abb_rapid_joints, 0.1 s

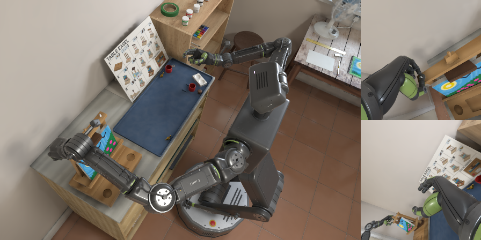R joints 77 89 -99 125 78 27 100, 445 -228 290, 26 94 23, 97 -25 -6, 51, tips 15 14 124, 23 79 125, 6 79 125, -10 40 66, -21 39 60. L joints 115 62 -92 63 89 -76 4, 566 501 329, 0 0 -100, -100 -7 0, 7, tips 17 -30 107, 18 -61 108, 6 -44 67, -10 -41 60, -21 -41 54. Torso joints 423. Base. Camera 80 718 1276, 19 -51 -84, -87 -49 10
T_ROB_R: MoveAbsJ [76.7,89.4,-99.1,125.0,77.6,27.0,99.8], vmax, fine, tool0;
T_ROB_R: g_MoveTo 50.6;
T_ROB_R: Set_thumb [15.5,13.9,124.4];
T_ROB_R: Set_index [23.4,79.4,125.4];
T_ROB_R: Set_middle [6.4,79.5,125.4];
T_ROB_R: Set_ring [-9.7,39.8,66.1];
T_ROB_R: Set_little [-21.0,38.9,59.5];
T_ROB_L: MoveAbsJ [114.8,62.3,-92.0,62.6,88.7,-76.1,3.9], vmax, fine, tool0;
T_ROB_L: g_MoveTo 7.5;
T_ROB_L: Set_thumb [17.2,-30.4,107.2];
T_ROB_L: Set_index [18.2,-61.4,108.0];
T_ROB_L: Set_middle [6.2,-44.4,66.9];
T_ROB_L: Set_ring [-9.9,-41.1,60.1];
T_ROB_L: Set_little [-21.3,-40.6,53.8];
Set_torso [423.0];
Set_base [0.0,0.0,0.0];

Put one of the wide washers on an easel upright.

T_ROB_R: Set_thumb [15.5,13.9,124.5];
T_ROB_R: Set_index [23.3,79.3,125.4];
T_ROB_R: Set_little [-20.7,38.8,59.6];
T_ROB_L: MoveAbsJ [114.5,62.7,-92.0,63.0,88.7,-75.8,4.1], vmax, fine, tool0;
T_ROB_L: g_MoveTo 0.0;
T_ROB_L: Set_thumb [17.2,-34.2,105.3];
T_ROB_L: Set_index [18.9,-57.3,105.9];
T_ROB_L: Set_middle [6.2,-44.5,66.4];
T_ROB_L: Set_ring [-10.0,-41.6,59.7];
T_ROB_L: Set_little [-20.9,-40.6,53.8];
Set_base [0.1,0.1,0.0];
